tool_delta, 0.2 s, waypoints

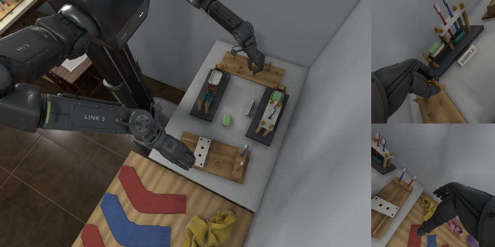R -70 642 176, 0 100 0, 89 0 -46, 81, tips 13 -10 103, 18 89 104, 3 90 105, -11 90 102, -24 88 86. L 265 852 642, 1 100 0, -80 0 60, 9, tips 12 -28 104, 20 -49 105, 5 -50 105, -8 -36 47, -18 -35 43. Base. Camera 978, -7 92 40, 100 8 0

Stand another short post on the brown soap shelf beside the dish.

R500500500 L559538481499501486491t500489496i499505498m500506497r500500500l500500500 B500500500
